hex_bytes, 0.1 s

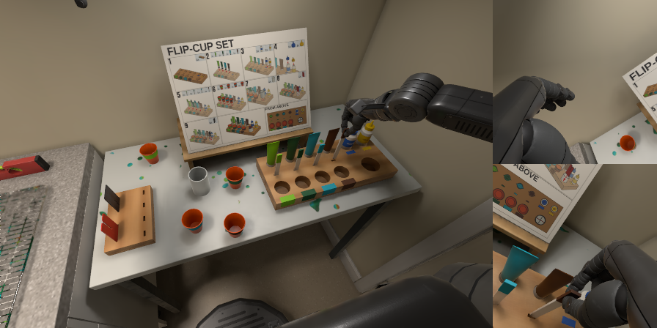R 290 446 489, -2 100 6, -18 -6 98, 0, tips 16 41 124, 17 55 125, 7 45 63, -11 43 56, -22 42 51. L -262 103 456, 0 100 0, 29 0 -96, 96, tips 15 12 123, 21 -106 124, 4 -106 125, -13 -107 122, -28 -104 102. Base. Head -17 50. Camera 616, 0 77 64, 100 0 0

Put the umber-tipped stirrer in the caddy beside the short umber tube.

8037F78107D77F880EFFF800800800800800800800800800800800800800800800800800800800800800000800800800800800800800800800800800800800800800800800800800800
